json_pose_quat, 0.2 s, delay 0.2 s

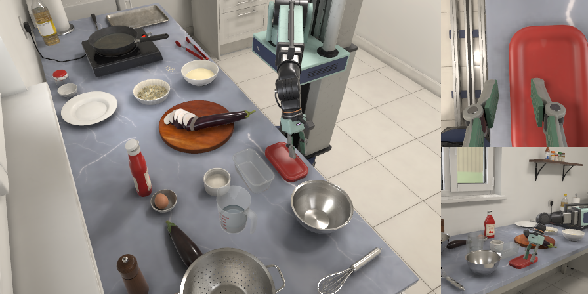R 336 513 46, 0 43 -90, 100 1 0, 36. Camera 953 1157 922, -31 -64 -71, -89 45 -2
{"arm": {"position": [0.336, 0.513, 0.046], "rotation": [0.159, -0.687, -0.691, -0.157], "gripper": 0.036}}

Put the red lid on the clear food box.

{"arm": {"position": [0.336, 0.513, 0.039]}}
